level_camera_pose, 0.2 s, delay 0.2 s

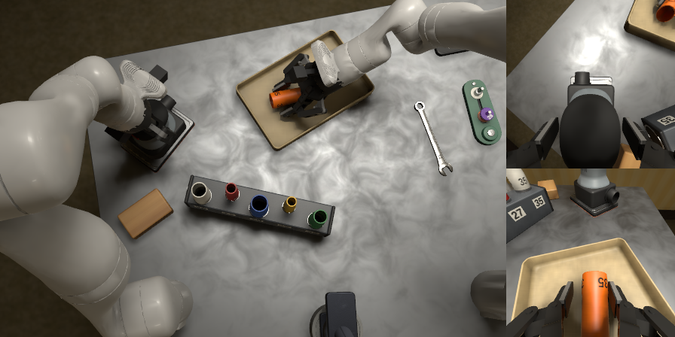R 75 1064 378, -69 69 -21, -28 0 96, 50. L -202 982 303, 10 98 16, 81 1 -58, 85. Camera 1092, 0 98 21, 100 0 0
R519766344431569479472500596050 L450746326510598516581501442085

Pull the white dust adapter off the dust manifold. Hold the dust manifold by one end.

R520761345 L449739325511598516582501442085
